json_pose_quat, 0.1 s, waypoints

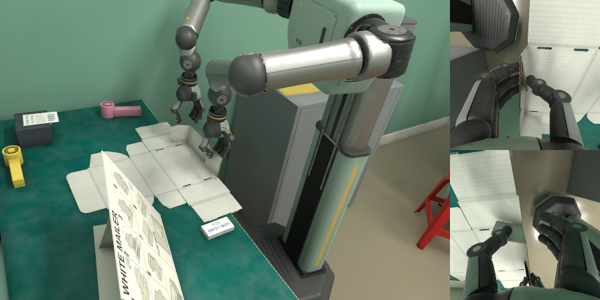R 413 -281 893, 0 -1 -100, -98 -19 0, 44, tips 0 -32 145, 23 30 146, 0 30 146, -23 31 146. L 373 -62 871, -1 -1 -100, 98 19 -1, 6, tips 0 10 143, 23 -13 146, 0 -13 146, -23 -12 146. Base. Camera 771 906 1622, -34 -75 -57, -93 34 12
{"right": {"position": [0.413, -0.281, 0.893], "rotation": [0.004, 0.773, -0.635, 0.003], "gripper": 0.044, "thumb": [0.000, -0.032, 0.145], "index": [0.023, 0.030, 0.146], "middle": [0.000, 0.030, 0.146], "ring": [-0.023, 0.031, 0.146]}, "left": {"position": [0.373, -0.062, 0.871], "rotation": [0.002, -0.638, -0.770, 0.005], "gripper": 0.006, "thumb": [0.000, 0.010, 0.143], "index": [0.023, -0.013, 0.146], "middle": [0.000, -0.013, 0.146], "ring": [-0.023, -0.012, 0.146]}, "base": [0.000, 0.000, 0.000]}

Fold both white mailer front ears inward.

{"right": {"position": [0.412, -0.277, 0.882], "rotation": [0.004, 0.773, -0.634, 0.004], "gripper": 0.046, "thumb": [0.000, -0.033, 0.145], "index": [0.023, 0.031, 0.146], "middle": [0.000, 0.031, 0.146]}, "left": {"position": [0.374, -0.061, 0.870], "rotation": [0.002, -0.638, -0.770, 0.006], "gripper": 0.000, "thumb": [0.000, 0.002, 0.139], "index": [0.023, -0.006, 0.143], "middle": [0.000, -0.008, 0.144], "ring": [-0.023, -0.009, 0.144]}}
